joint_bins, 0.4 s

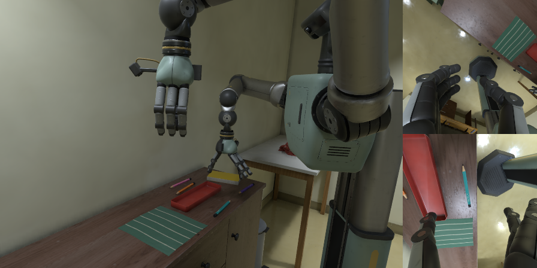R joints 104 57 -111 143 -74 -1 22, 332 -218 974, -3 7 -100, -88 48 6, 126, tips 0 -76 145, 23 103 129, 0 74 147, -23 103 129. L joints 157 37 -139 106 -78 47 -129, 475 287 1255, 0 0 -100, 0 -100 0, 36, tips 0 28 145, 23 -26 147, 0 -26 147, -23 -26 147. Torso joints 786. Base. Camera 384 850 1359, 5 -98 -21, -100 -7 5

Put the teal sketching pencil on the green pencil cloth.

143 118 110 132 128 124 125 255 128 128 128 128 128 128 128 128 128 128 128 128 128 128 128 128 128 128 128 75 128 128 128 128 128 128 128 128 128 128 128 128 128 128 128 128
